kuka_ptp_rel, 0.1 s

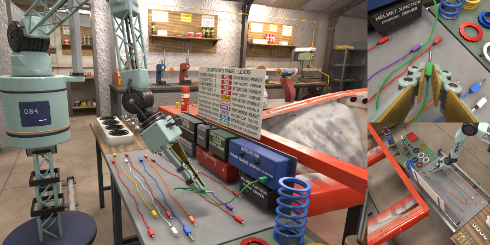R joints -28 66 105 -22 -29 5, 825 500 94, 44 44 -78, 72 -69 1, 13. Torso joints 318. Camera 1513 123 483, -88 42 -23, 42 91 1

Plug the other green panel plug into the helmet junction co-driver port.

PTP_REL {A1 0.84, A2 -0.49, A3 -0.38, A4 -6.00, A5 0.47, A6 2.39}
GRIP(0.0)
